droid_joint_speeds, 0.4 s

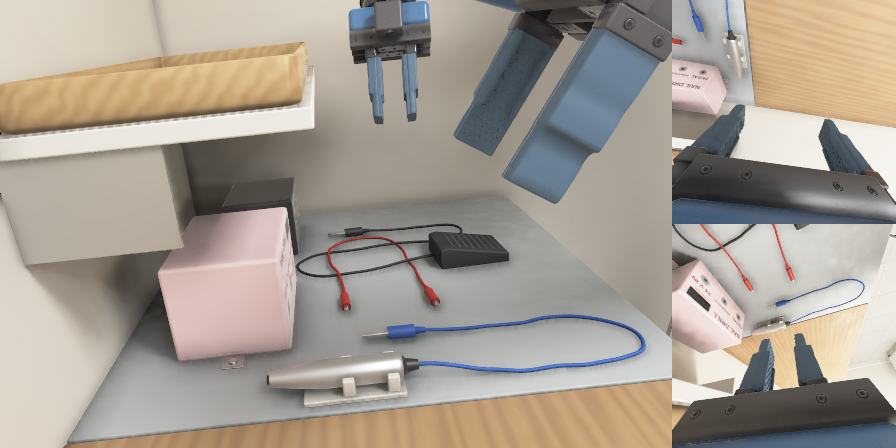R joints -10 19 90 28 -99 -65, 552 -25 238, 5 48 -88, -99 13 1, 28. L joints 17 2 117 9 -88 -15, 530 320 264, 53 0 -85, 0 100 0, 94. Torso joints 830. Camera 626 612 336, 1 -94 -35, -99 2 -10

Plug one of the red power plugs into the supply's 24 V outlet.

[-0.05, 0.09, -0.19, 0.14, 0.00, -0.29, 0.70, 0.00, 0.00, 0.00, 0.00, 0.00, 0.00, 0.00, 0.000]
